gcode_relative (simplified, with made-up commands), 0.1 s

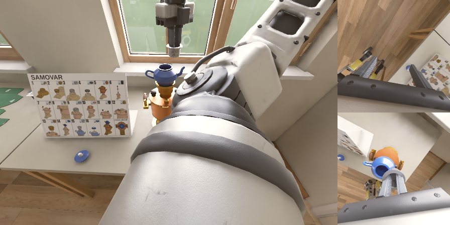R 194 -526 373, 0 0 -100, -53 -85 1, 14. L 524 47 306, 0 0 -100, 62 -78 0, 90. Base. Head -72 45. Camera 66 -77 523, 22 -67 -71, -95 -32 0

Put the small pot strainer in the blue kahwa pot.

T1 G91 G1 X5.9 Y7.6 Z-3.6 A0.2 B-0.4 C-2.8 S24.0
